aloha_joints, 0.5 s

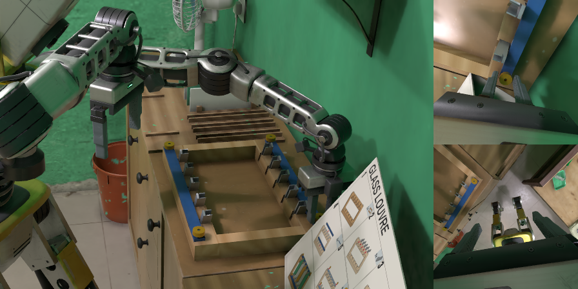R joints 125 21 -83 111 128 -95 94, 278 -25 326, 0 0 -100, 0 -100 0, 110. L joints 92 22 -112 40 -73 78 148, 610 262 71, 0 0 -100, 73 68 0, 33. Torso joints 374. Base. Camera 829 -973 941, -31 81 -50, 92 38 5
[1.609, 0.391, -1.948, 0.698, -1.266, 1.369, 2.588, 0.30, 2.188, 0.367, -1.448, 1.933, 2.235, -1.666, 1.635, 1.00, 0.374, 0.000, 0.000, 0.000]

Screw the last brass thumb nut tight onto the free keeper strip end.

[1.598, 0.396, -1.910, 0.699, -1.299, 1.380, 2.092, 0.00, 2.188, 0.367, -1.448, 1.933, 2.235, -1.666, 1.635, 1.00, 0.374, 0.000, 0.000, 0.000]
